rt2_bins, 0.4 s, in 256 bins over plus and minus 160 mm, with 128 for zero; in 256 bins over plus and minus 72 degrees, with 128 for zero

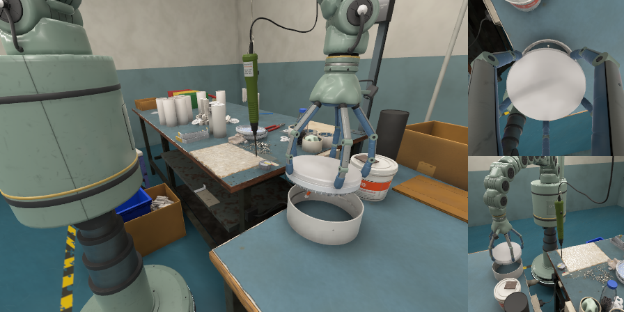R 472 -398 141, -10 -2 -99, -94 -32 10, 151, tips 0 -82 192, 78 -25 192, 48 66 192, -48 66 192, -77 -25 192. Camera 77 -652 363, 49 78 -40, 84 -55 -4

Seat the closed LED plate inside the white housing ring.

0 131 122 99 128 131 132 65 128 128 128 128 128 128 128 128 128 128 128 128 128 128 128
